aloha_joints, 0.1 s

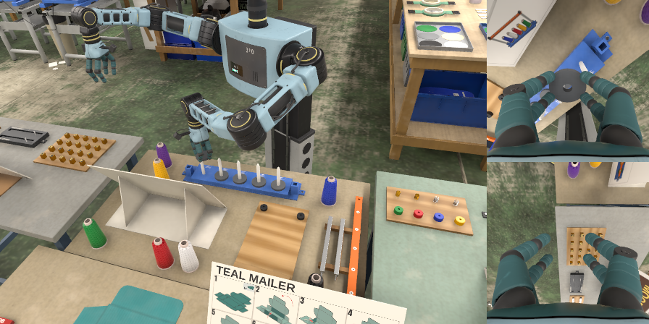R joints 117 80 -101 90 94 -106 -21, 435 -481 410, 0 0 -100, 86 51 0, 49, tips 19 -33 131, 19 33 131, -19 33 131, -19 -33 131. L joints 70 4 -99 100 -112 84 -9, 307 -77 157, 0 0 -100, -31 -95 0, 34, tips 19 25 130, 19 -26 131, -19 -29 131, -19 28 131. Torso joints 830. Base. Camera 853 831 968, -49 -59 -64, -73 68 -7
[1.220, 0.065, -1.724, 1.751, -1.951, 1.472, -0.156, 0.31, 0.019, 0.025, 0.130, 0.019, -0.026, 0.131, -0.019, -0.029, 0.131, -0.019, 0.028, 0.131, 2.046, 1.398, -1.764, 1.569, 1.649, -1.843, -0.362, 0.44, 0.019, -0.033, 0.131, 0.019, 0.033, 0.131, -0.019, 0.033, 0.131, -0.019, -0.033, 0.131, 0.830, 0.000, 0.000, 0.000]

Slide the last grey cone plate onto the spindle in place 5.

[1.215, -0.050, -1.732, 1.659, -1.946, 1.459, -0.245, 0.17, 0.019, 0.014, 0.127, 0.019, -0.008, 0.125, -0.019, -0.011, 0.126, -0.019, 0.010, 0.126, 2.046, 1.396, -1.764, 1.570, 1.650, -1.844, -0.359, 0.44, 0.019, -0.033, 0.131, 0.019, 0.033, 0.131, -0.019, 0.033, 0.131, -0.019, -0.033, 0.131, 0.830, 0.000, 0.000, 0.000]
